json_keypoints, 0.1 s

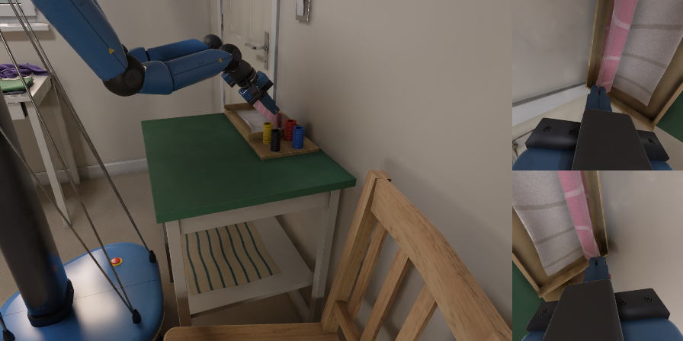R 674 -6 895, 66 -1 -75, 75 1 66, 3. L 674 217 893, 65 0 -76, -76 1 -65, 3. Base. Camera 259 -992 1251, 30 82 -48, 94 -33 1
{"right": {"points": [595.1, -5.4, 985.1, 665.2, -6.4, 887.1, 682.4, -6.1, 902.0]}, "left": {"points": [595.7, 217.0, 984.1, 665.6, 216.9, 885.9, 682.9, 216.7, 900.9]}, "base": [0.0, 0.0, 0.000]}

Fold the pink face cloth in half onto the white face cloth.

{"right": {"points": [568.1, -6.6, 961.5, 642.9, -6.9, 866.8, 661.1, -6.8, 884.6]}, "left": {"points": [568.4, 217.9, 960.8, 642.5, 217.6, 865.5, 661.2, 217.5, 883.6]}, "base": [0.1, 0.0, 0.000]}
